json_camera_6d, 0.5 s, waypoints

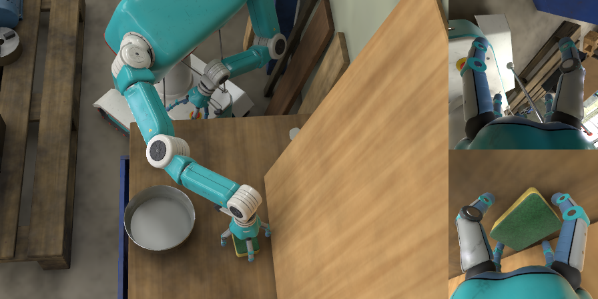R 61 250 1784, 4 54 84, 98 -20 8, 111, tips 0 -62 123, 62 0 123, 0 62 123, -62 0 123. L -133 -121 2244, -51 64 57, 12 71 -69, 126, tips 0 73 123, 73 0 123, 0 -73 123, -73 0 123. Camera 2245, 1 -50 -86
{"right": {"position": [0.061, 0.250, 1.784], "rotation": [-0.212, -0.815, 0.540, 0.976, -0.202, 0.079], "gripper": 0.111, "thumb": [0.000, -0.062, 0.123], "index": [0.062, 0.000, 0.123], "middle": [0.000, 0.062, 0.123], "ring": [-0.062, 0.000, 0.123]}, "left": {"position": [-0.133, -0.121, 2.244], "rotation": [0.851, 0.288, 0.438, 0.117, 0.710, -0.695], "gripper": 0.126, "thumb": [0.000, 0.073, 0.123], "index": [0.073, 0.000, 0.123], "middle": [0.000, -0.073, 0.123], "ring": [-0.073, 0.000, 0.123]}}

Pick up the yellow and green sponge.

{"right": {"position": [0.061, 0.249, 1.785], "rotation": [-0.211, -0.814, 0.540, 0.976, -0.202, 0.078], "gripper": 0.083, "thumb": [0.000, -0.049, 0.123], "index": [0.046, 0.000, 0.123], "middle": [0.000, 0.046, 0.123], "ring": [-0.046, 0.000, 0.123]}, "left": {"position": [-0.133, -0.121, 2.244], "rotation": [0.851, 0.288, 0.439, 0.117, 0.710, -0.694], "gripper": 0.126, "thumb": [0.000, 0.073, 0.123], "index": [0.073, 0.000, 0.123], "middle": [0.000, -0.073, 0.123], "ring": [-0.073, 0.000, 0.123]}}
